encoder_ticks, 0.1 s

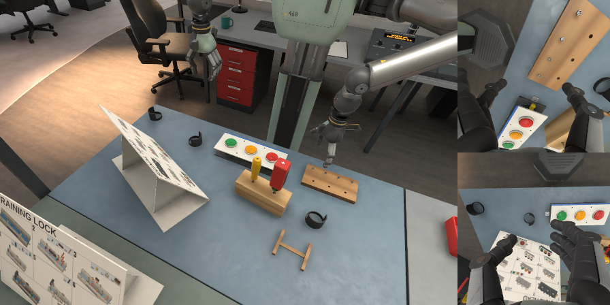R joints 129 53 -123 123 -76 18 63, 444 -277 317, 0 0 -100, -6 100 0, 56, tips 0 -38 145, 23 36 147, 0 36 147, -23 36 146. L joints 96 44 -124 118 -60 -10 4, 424 220 107, 1 -1 -100, 92 40 0, 96, tips 0 59 145, 23 -102 129, 0 -54 147, -23 -102 129. Torso joints 830. Base. Camera 1144 157 759, -62 -29 -73, -44 90 2
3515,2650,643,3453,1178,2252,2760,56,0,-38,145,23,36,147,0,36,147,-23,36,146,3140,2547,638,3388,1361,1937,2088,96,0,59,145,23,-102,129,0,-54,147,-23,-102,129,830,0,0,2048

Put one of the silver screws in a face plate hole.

3513,2649,642,3451,1180,2250,2759,56,0,-37,145,23,37,147,0,36,147,-23,35,146,3130,2646,641,3353,1358,1945,1993,81,0,53,145,23,-102,130,0,-43,145,-23,-102,129,832,0,0,2048
